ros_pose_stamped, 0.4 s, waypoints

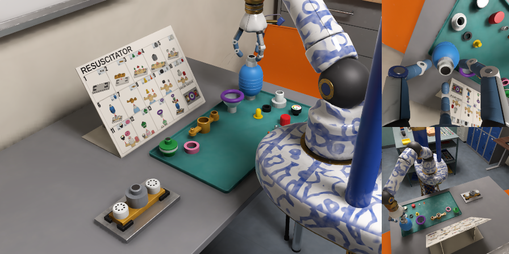R 515 -344 182, 0 0 -100, -6 100 0, 61, tips 0 -39 146, 33 19 147, -33 19 147. Base. Camera -248 896 833, 54 -64 -55, -78 -63 -3
pose: {position: {x: 0.5146, y: -0.3443, z: 0.1819}, orientation: {x: -0.030, y: 1.000, z: -0.002, w: 0.001}}
gripper: {position: 0.0612}
thumb: {thumb_x: 0.0000, thumb_y: -0.0387, thumb_z: 0.1462}
index: {index_x: 0.0334, index_y: 0.0193, index_z: 0.1467}
middle: {middle_x: -0.0333, middle_y: 0.0193, middle_z: 0.1465}
base: {forward: 0.0000, left: 0.0000, turn_left: 0.000}

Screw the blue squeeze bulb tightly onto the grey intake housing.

pose: {position: {x: 0.5150, y: -0.3445, z: 0.1582}, orientation: {x: -0.030, y: 1.000, z: -0.002, w: 0.002}}
gripper: {position: 0.0466}
thumb: {thumb_x: 0.0000, thumb_y: -0.0320, thumb_z: 0.1462}
index: {index_x: 0.0255, index_y: 0.0145, index_z: 0.1467}
middle: {middle_x: -0.0269, middle_y: 0.0150, middle_z: 0.1465}
base: {forward: -0.0001, left: 0.0000, turn_left: 0.000}
